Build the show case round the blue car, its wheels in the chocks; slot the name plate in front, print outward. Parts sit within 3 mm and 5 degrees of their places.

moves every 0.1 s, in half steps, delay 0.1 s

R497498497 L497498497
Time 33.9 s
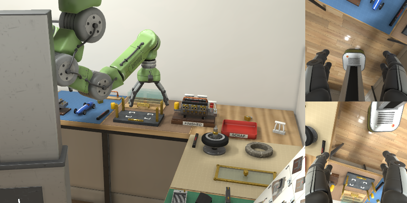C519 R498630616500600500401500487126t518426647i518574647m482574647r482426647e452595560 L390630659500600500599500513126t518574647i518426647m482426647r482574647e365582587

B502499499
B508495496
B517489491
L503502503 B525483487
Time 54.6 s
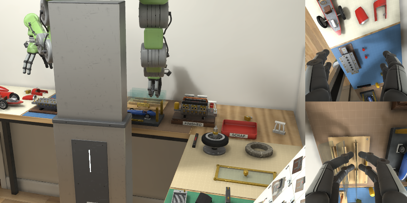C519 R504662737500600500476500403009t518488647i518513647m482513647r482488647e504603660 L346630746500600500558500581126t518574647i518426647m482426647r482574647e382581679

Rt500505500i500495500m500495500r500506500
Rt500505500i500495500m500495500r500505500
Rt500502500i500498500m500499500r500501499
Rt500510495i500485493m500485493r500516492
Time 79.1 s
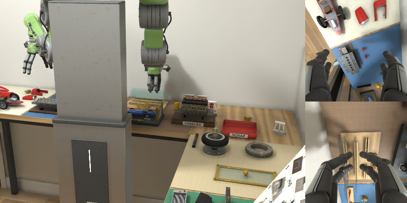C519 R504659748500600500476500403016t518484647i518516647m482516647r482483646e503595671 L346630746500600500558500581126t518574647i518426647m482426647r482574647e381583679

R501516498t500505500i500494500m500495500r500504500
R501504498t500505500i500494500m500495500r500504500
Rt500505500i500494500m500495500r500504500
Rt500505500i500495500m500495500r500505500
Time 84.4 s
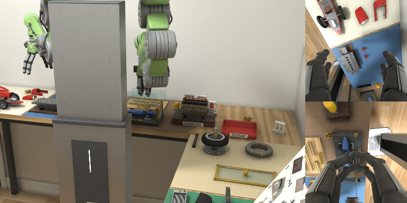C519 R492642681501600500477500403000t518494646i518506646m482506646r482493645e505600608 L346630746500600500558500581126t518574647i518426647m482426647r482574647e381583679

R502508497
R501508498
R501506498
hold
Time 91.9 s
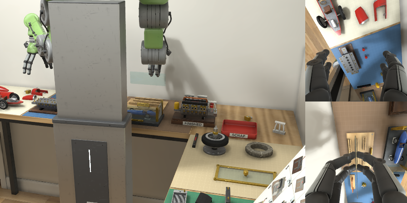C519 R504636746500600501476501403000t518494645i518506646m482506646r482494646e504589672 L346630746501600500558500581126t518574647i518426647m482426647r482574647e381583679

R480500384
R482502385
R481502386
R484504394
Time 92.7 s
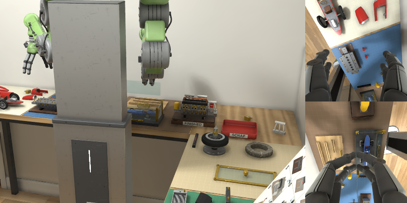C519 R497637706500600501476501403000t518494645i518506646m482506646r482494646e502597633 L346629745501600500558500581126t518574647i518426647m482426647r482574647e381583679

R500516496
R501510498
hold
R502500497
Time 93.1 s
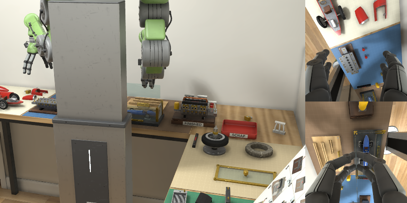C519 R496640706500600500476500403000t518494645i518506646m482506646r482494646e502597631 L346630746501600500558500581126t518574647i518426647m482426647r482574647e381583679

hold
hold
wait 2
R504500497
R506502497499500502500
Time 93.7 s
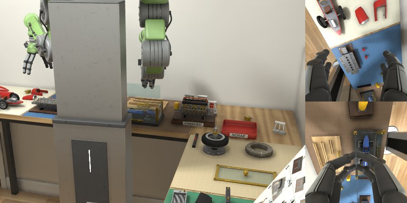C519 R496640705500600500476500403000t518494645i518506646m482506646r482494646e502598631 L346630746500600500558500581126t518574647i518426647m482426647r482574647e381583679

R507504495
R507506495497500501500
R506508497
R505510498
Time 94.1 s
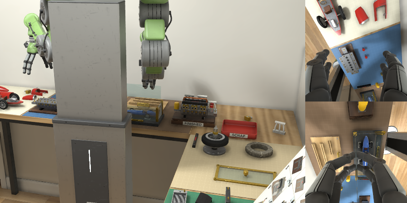C519 R497641705500600499476499403000t518494645i518506646m482506646r482494646e502598631 L346630746501600500558500581126t518574647i518426647m482426647r482574647e381583679

R504510497
R501510498
R501510498
R501510498
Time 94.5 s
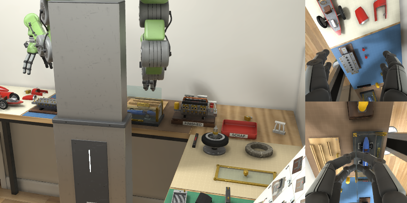C519 R498643705500600498476498403000t518494645i518506646m482506646r482494646e502599631 L346630746500600500558500581126t518574647i518426647m482426647r482574647e381583679

R502506497
hold
R502500497
hold
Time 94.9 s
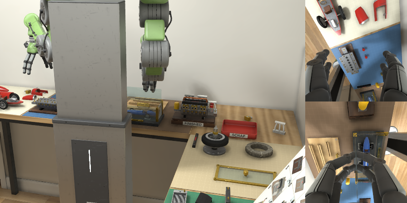C519 R498645705500600498476498403000t518494645i518506646m482506646r482494646e502600631 L346630746500600500558500581126t518574647i518426647m482426647r482574647e381583679

hold
R501516498
R501534498
R501542498
R501542498
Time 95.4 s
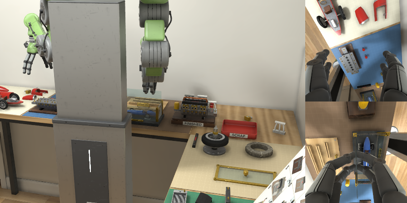C519 R498648705500600498476498403000t518494645i518506646m482506646r482494646e502602631 L346630746501600500558500581126t518574647i518426647m482426647r482574647e381583679

R502542497
R502542497
R502534497
R500524496t500518490i500470482m500472483r500528483
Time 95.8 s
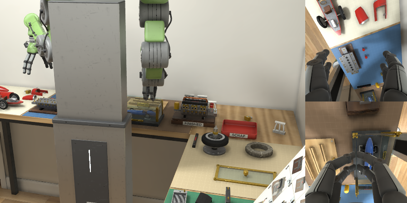C519 R498656705500600498476498403000t518494645i518506646m482506646r482494646e503606630 L346630746500600500558500581126t518574647i518426647m482426647r482574647e381583679

R500512496t500506497i500489495m500490495r500511495
Rt500499500i500501500m500501500r500500501
Rt500499500r500499500
Rt500499500i500502500m500502500r500499500
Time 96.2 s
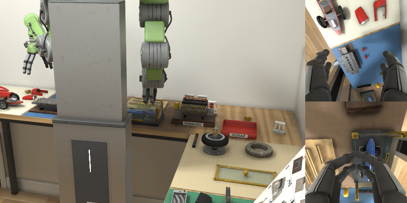C519 R498661705500600498476498403000t518492646i518508647m482508646r482492647e503607629 L346630746500600500558500581126t518574647i518426647m482426647r482574647e381583679

R501500498t500499500i500502500m500502500r500499499
Rt500495500i500507500m500506500r500494499
Rt500491500i500508500m500507500r500491499
Rt500493500m500506500r500492500
Rt500497500m500504500r500496500
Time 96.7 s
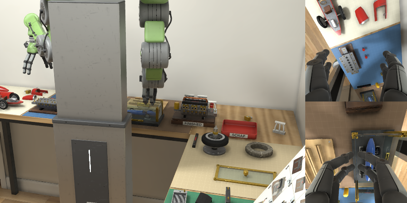C519 R498661705500600498476498403011t518486646i518513647m482513646r482487646e503607629 L346630746500600500558500581126t518574647i518426647m482426647r482574647e381583679

hold
hold
R502476497t500497500i500504500m500504500r500497500
R502450497t500492501i500508500m500508501r500493501
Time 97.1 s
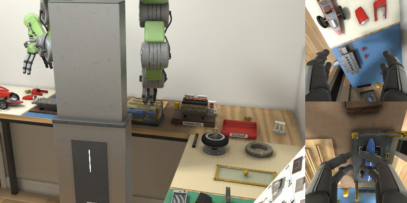C519 R498661705500600498476498403018t518483646i518517647m482517646r482483646e503607629 L346630746500600500558500581126t518574647i518426647m482426647r482574647e381583679

R501426498
R501416498t500495500m500505500r500495500
R501422498
R501442498
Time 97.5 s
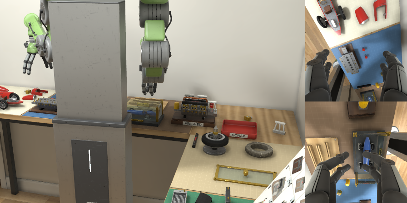C519 R498645705500600499476499403033t518475647i518524647m482524647r482476647e503602630 L346630746501600500558500581126t518574647i518426647m482426647r482574647e381583679

R501468498
hold
hold
hold
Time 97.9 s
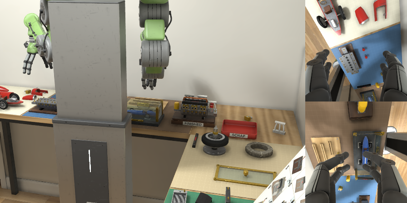C519 R498640705500600499476499403033t518475647i518525647m482524646r482476646e502597631 L346630746501600500558500581126t518574647i518426647m482426647r482574647e381583679

hold
R502498497
B496501497
B485505487
B470510474
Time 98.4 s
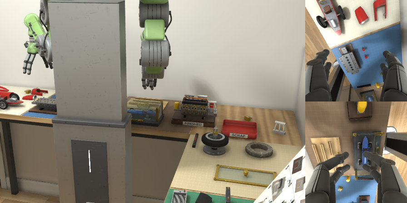C519 R498640704500600498475498403033t518475647i518525647m482524646r482476646e502597631 L346630746500600500559500581126t518574647i518426647m482426647r482574647e381583679

B457515463
B450517458
B450516459
B459513466
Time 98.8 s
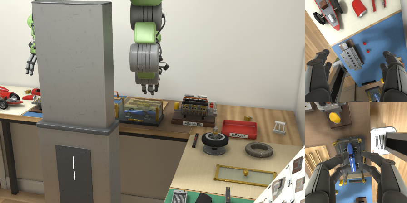C519 R499639681499600499465499406033t518475647i518525647m482524646r482476646e496597610 L352629739500600500567500574126t518574647i518426647m482426647r482574647e380583670

B473509477
hold
hold
hold
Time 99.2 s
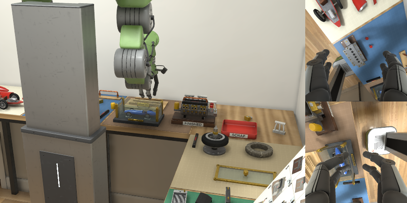C519 R497639668500600499460499408033t518475647i518525647m482524646r482476646e490597597 L354629733501600501571499570126t518574647i518426647m482426647r482574647e379583664

hold
hold
hold
hold
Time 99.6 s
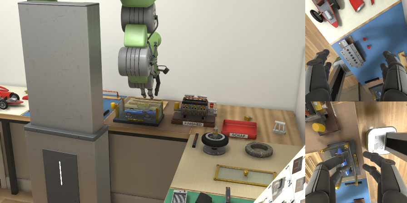C519 R499640671499600498460498408033t518475647i518525647m482524646r482476646e491597597 L356630737500600500571500570126t518574647i518426647m482426647r482574647e379583664

hold
hold
hold
R506500500
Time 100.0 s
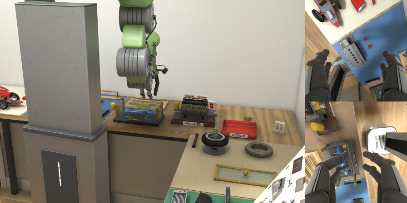C519 R498640670499600498460498408033t518475647i518525647m482524646r482476646e491597597 L355630736501600500571500571126t518574647i518426647m482426647r482574647e379583664

R527498497500506500500
R554498498500514500500
R582498502502520501500
R602500507500524500500
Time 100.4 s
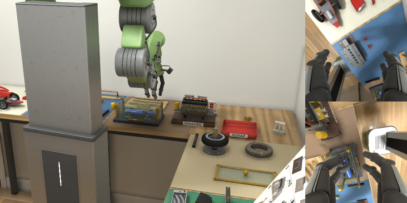C519 R506640671499600498454498411033t518475647i518525647m482524646r482476646e492597598 L355629736501600500571500570126t518574647i518426647m482426647r482574647e379583664

R611500504501526498500
R611500497501528498500
R609500481501528498500
R604498465501528498500
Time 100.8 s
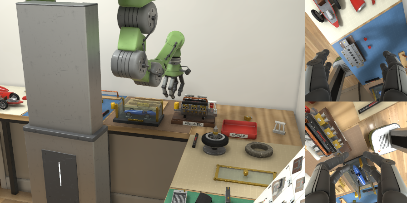C519 R529640671498600499438498422033t518475647i518525647m482524646r482476646e498597603 L355630736500600500571500570126t518574647i518426647m482426647r482574647e379583664

R598498450501526498500
R594498440501526498500
R590500432501526498500
R585500428501528498500
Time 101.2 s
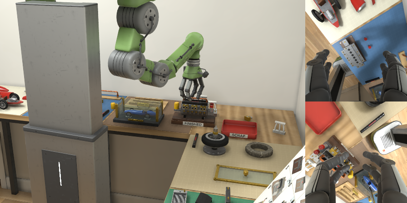C519 R547640663498600499426498433033t518475647i518525647m482524646r482476646e503596603 L355630736501600500571500570126t518574647i518426647m482426647r482574647e379583664

R580500425499528497500
R576500419498526499500
R571500415498526499500
R566498409499526497500
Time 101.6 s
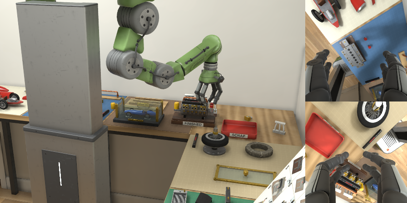C519 R564640647498600500414499449033t518475647i518525647m482524646r482476646e508596599 L355630736500600500571500570126t518574647i518426647m482426647r482574647e379583664

R559498406499526497500
R554500402501526498500
R546500400500528500500
R539500397498528499500
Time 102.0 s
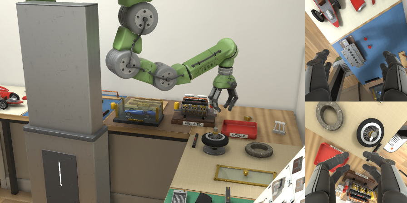C519 R578640625499600501405499469033t518475647i518525647m482524646r482476646e511596594 L355630736501600500571500570126t518574647i518426647m482426647r482574647e379583664

R531498394498526499500
R524500392498526499500
R518500390498526499500
R514500390498526499500
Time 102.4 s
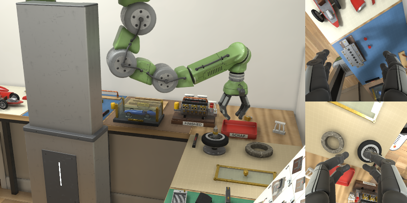C519 R584640606499600501401499486033t518475647i518525647m482524646r482476646e512596589 L355629736500600500571500570126t518574647i518426647m482426647r482574647e379583664

R512498390498526499500
R512498390498526499500
R514500390498526499500
R513508392498526499500
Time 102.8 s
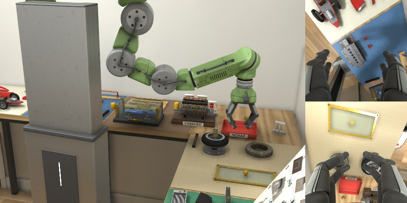C519 R587640580500600500400499508033t518475647i518525647m482524646r482476646e513596583 L355629736500600500571500570126t518574647i518426647m482426647r482574647e379583664

R512530402498524499500
R509554416498520499500
R506582449500512500500
R502596477
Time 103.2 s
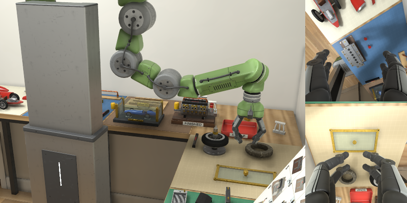C519 R590648561499600500403499524033t518475647i518525647m482524646r482476646e516599578 L355629736500600500571500570126t518574647i518426647m482426647r482574647e379583664

R500590494499502497500
R500574500
R499550502
R497532501
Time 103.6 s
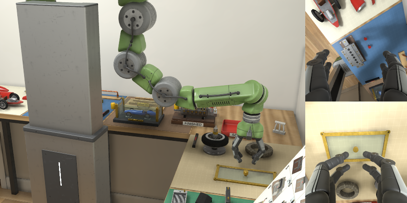C519 R590665560499600500403499525033t518475647i518525647m482524646r482476646e516606577 L355629736500600500571500570126t518574647i518426647m482426647r482574647e379583664

R498514499
R500504500
hold
hold
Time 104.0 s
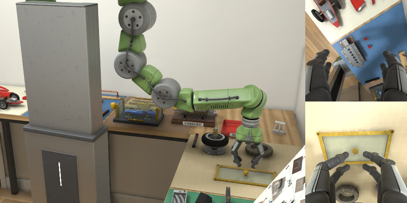C519 R590668560500600500403500525033t518475647i518525647m482524646r482476646e515607577 L355629736500600500571500570126t518574647i518426647m482426647r482574647e379583664

hold
R499500497
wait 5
R496500499
hold
hold
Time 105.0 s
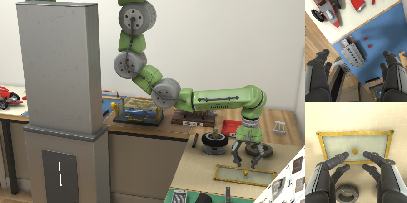C519 R590668560500600500403500525033t518475647i518525647m482524646r482476646e515608577 L355629736500600500571500570126t518574647i518426647m482426647r482574647e379583664

hold
R500518500e502514501
R501536503
R501540503
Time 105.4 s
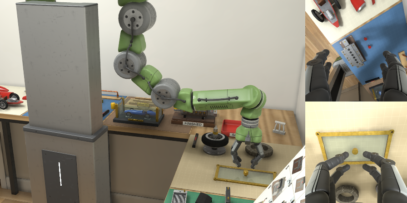C519 R590669560500600500403500525033t518475647i518525647m482524646r482476646e515608577 L355629736500600500571500570126t518574647i518426647m482426647r482574647e379584664

R503530499500500500500
R499520497
hold
hold
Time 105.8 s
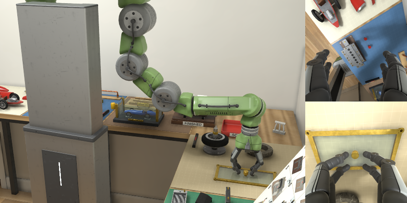C519 R590677560499600500403499525033t518475647i518525647m482524646r482476646e515611577 L355629736500600500571500570126t518574647i518426647m482426647r482574647e379584664

Rt500503500i500497500m500498500r500502500
Rt500505500i500495500m500495500r500504500
Rt500505500i500495500r500504500
Rt500505500i500495500m500495500r500504500
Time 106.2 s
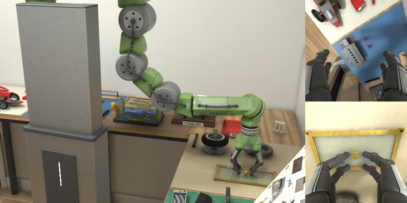C519 R590677560500600500403500525029t518478647i518523647m482523646r482477646e515611578 L355629736500600500571500570126t518574647i518426647m482426647r482574647e379584664

Rt500505500i500495500m500495500r500504500
Rt500505500i500495500m500495500r500504500
Rt500499500i500495500m500495500r500504500
Rt500498500i500495500m500495500r500504500
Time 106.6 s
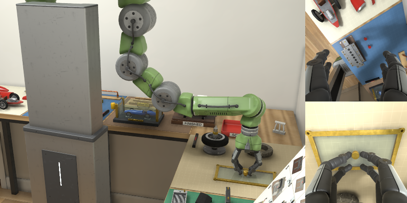C519 R590677560500600500403500525017t518483647i518517647m482517646r482482646e515611578 L355629736500600500571500570126t518574647i518426647m482426647r482574647e379584664

Ri500499500m500495500r500504500
Rm500495500r500504500
Rm500495500r500504500
Rm500495500r500505500
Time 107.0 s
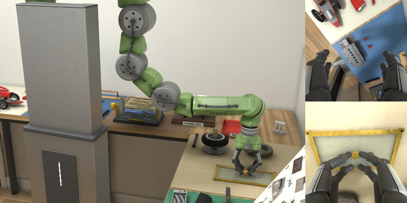C519 R590676560500600500403500525017t518481647i518515647m482512647r482486646e515611578 L355630736500600500571500570126t518574647i518426647m482426647r482574647e379584664

Rm500495500r500505500
Rm500496500r500505500
Rm500497500r500505500
Rt500501499i500498499m500499499r500501499
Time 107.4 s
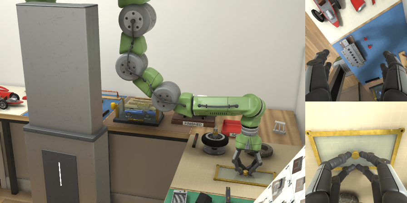C519 R590677560500600500403500525018t518481647i518515647m482506647r482491647e515611578 L355629736500600500571500570126t518574647i518426647m482426647r482574647e379584664

Rt500507498i500489496m500490495r500509496
Rt500513495i500481492m500482490r500517491
R501496498t500516494i500477489m500477487r500522488
R501478498
R501454498i500478489
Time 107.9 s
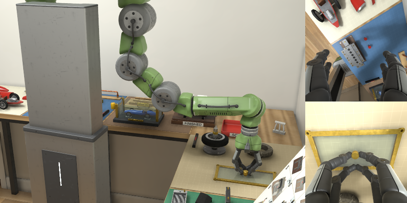C519 R590677560500600500403500525012t518484646i518513646m482504646r482493646e515611577 L355629736500600500571500570126t518574647i518426647m482426647r482574647e379584664

R498424499
R498402499
R498388499
R498386506499496502500
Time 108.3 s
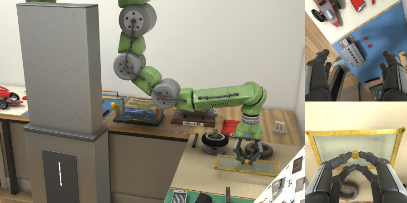C519 R590665560500600500403500525012t518484646i518513646m482504646r482493646e515607578 L356629736500600500571500570126t518574647i518426647m482426647r482574647e379584664

R498394525499486502500
R494410547499476502500
R491440567501468503500
R490468577502462501500
